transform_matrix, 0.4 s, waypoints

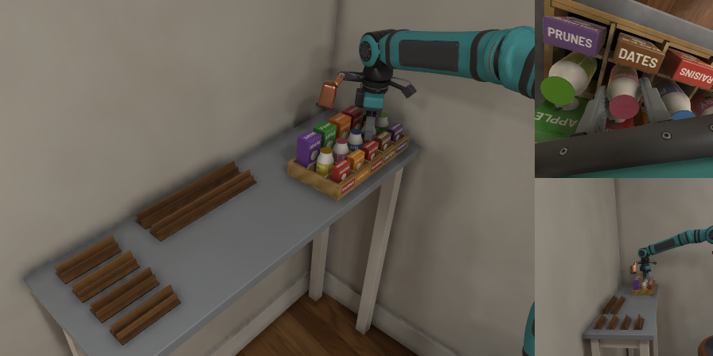R 711 -61 70, -1 1 -100, -74 67 1, 39. Camera -95 701 685, 71 -40 -58, -49 -87 0
matrix: -0.671 -0.742 -0.007 0.711 -0.742 0.671 0.005 -0.061 0.001 0.009 -1.000 0.070; gripper: 0.039

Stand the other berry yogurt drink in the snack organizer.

matrix: -0.671 -0.742 -0.010 0.711 -0.742 0.671 0.000 -0.060 0.007 0.007 -1.000 0.069; gripper: 0.054
